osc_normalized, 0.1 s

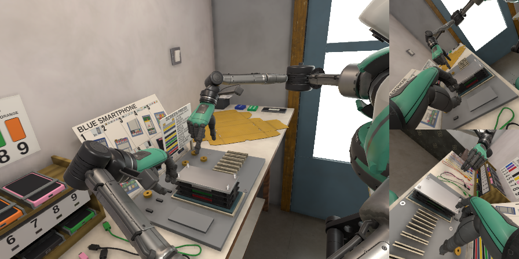R 533 -65 144, 1 2 -100, 7 100 2, 70, tips 15 -12 123, 15 103 124, 6 44 74, -10 40 66, -21 39 60. L 505 201 166, 0 -35 -94, 1 94 -35, 17, tips 15 -31 125, 23 -63 125, 6 -63 125, -10 -41 66, -21 -39 59. Base. Camera 198 558 494, 47 -79 -38, -87 -48 -9

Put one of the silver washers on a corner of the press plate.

[0.045, -0.104, -0.009, -0.001, -0.002, -0.025, -0.08, 0.000, 0.000, 0.000, 0.000, -0.009, -0.015, 0.000, 0.000, 0.000, 0.000, 0.000, 0.000, 0.000, 0.000, 0.000, 0.000, 0.000, 0.000, 0.000, 0.000, 0.000, 0.64, 0.000, 0.000, 0.000, 0.000, 0.000, 0.000, 0.000, 0.000, 0.000, 0.000, 0.000, 0.000, 0.000, 0.000, 0.000, 0.000, 0.000, 0.000]
